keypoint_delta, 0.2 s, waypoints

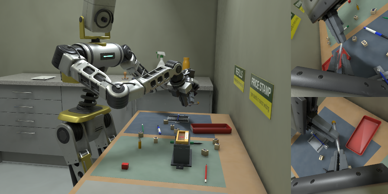R 188 282 1253, 32 85 41, 69 9 -72, 4. L 224 286 1300, -3 54 -84, -53 70 47, 13. Base. Camera 1262, 0 20 98, 100 0 0

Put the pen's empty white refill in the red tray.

R497500497503500497497500503 L500500500507490494493508506
